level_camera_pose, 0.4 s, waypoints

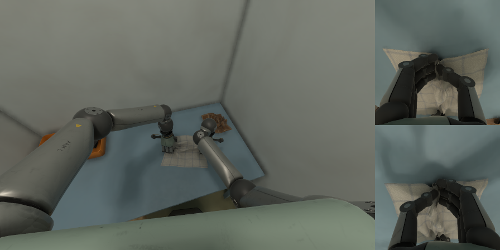R 102 773 391, -2 100 -6, 1 -6 -100, 1, tips 0 -7 142, 23 7 144, 0 11 146, -23 7 144. L -111 773 400, -1 100 -7, 18 7 98, 1, tips 0 6 142, 23 -8 145, 0 -12 145, -23 -9 145. Base. Head -6 53. Camera 1589, 0 80 61, 100 0 0
R526693348498600494501494400001t500500500i500500500m500500500r500500500 L472693350499600493518507598001t500500500i500500500m500500500r500500500 B500500500 E500500

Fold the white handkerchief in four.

R526692348498600494500494400001t500505498i500499500m500494499r500500501 L472692350499600496516504599000t500495498i500501500m500505499r500502499 B499500500 E502501
